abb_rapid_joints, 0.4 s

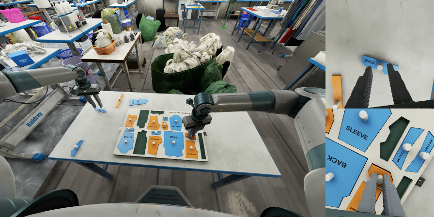R joints 79 37 -98 126 -106 83 72, 458 -136 38, 0 0 -100, 32 -95 0, 12. L joints 92 59 -110 84 93 -71 -145, 630 488 50, 0 0 -100, -18 98 0, 32. Torso joints 703. Base. Head 4 49. Camera 134 7 625, 66 4 -75, 7 -100 0
T_ROB_R: MoveAbsJ [79.3,36.8,-98.3,125.9,-106.0,83.2,71.9], vmax, fine, tool0;
T_ROB_R: g_MoveTo 12.4;
T_ROB_L: MoveAbsJ [91.7,58.8,-109.9,83.8,92.9,-71.3,-145.1], vmax, fine, tool0;
T_ROB_L: g_MoveTo 31.6;
Set_torso [703.2];
Set_base [0.0,0.0,0.0];
Set_head [3.8,48.7];

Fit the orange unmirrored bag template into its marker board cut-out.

T_ROB_R: MoveAbsJ [79.0,36.8,-98.4,125.7,-106.2,83.1,72.2], vmax, fine, tool0;
T_ROB_R: g_MoveTo 0.4;
T_ROB_L: MoveAbsJ [90.2,58.4,-109.9,82.9,92.6,-69.9,-145.4], vmax, fine, tool0;
Set_base [0.1,-0.1,0.0];
Set_head [3.7,48.7];
